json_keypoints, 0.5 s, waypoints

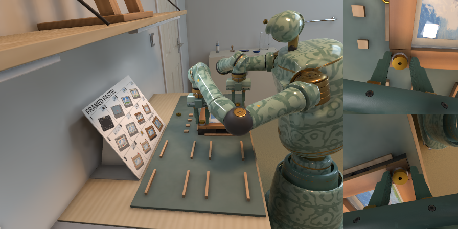R 356 -18 69, 1 2 -100, -99 11 -1, 33. L 515 181 68, -2 0 -100, -99 16 2, 33. Base. Camera 413 1150 531, 22 -89 -40, -98 -19 -10
{"right": {"points": [354.3, -20.1, 188.5, 382.6, -20.5, 68.9, 329.6, -14.6, 68.3]}, "left": {"points": [517.3, 180.8, 188.4, 489.0, 185.5, 68.9, 541.7, 177.0, 68.0]}, "base": [0.0, 0.0, 0.000]}

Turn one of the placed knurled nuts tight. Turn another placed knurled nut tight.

{"right": {"points": [354.1, -18.5, 188.4, 370.1, 6.0, 69.0, 340.8, -38.6, 67.8]}, "left": {"points": [518.2, 183.5, 188.9, 501.4, 161.5, 69.1, 532.2, 205.1, 68.7]}}
